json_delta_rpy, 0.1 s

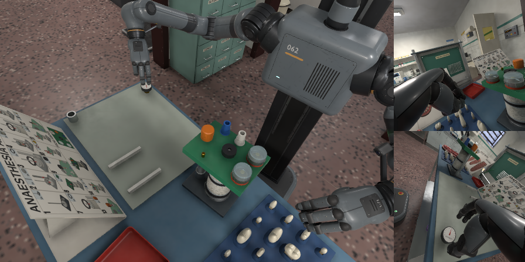R 333 -515 89, 0 0 -100, 65 76 0, 62, tips 17 8 124, 27 86 125, 6 86 124, -13 40 67. L 529 177 236, 23 -53 -82, -84 32 -44, 0, tips 15 -38 123, 24 -49 124, 6 -50 124, -13 -51 121. Base. Camera 849 101 723, -53 -35 -77, -62 78 7

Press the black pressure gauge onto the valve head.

{"right": {"position": {"x": 0.4, "y": 0.6, "z": -2.1}, "grip": 0.65}}
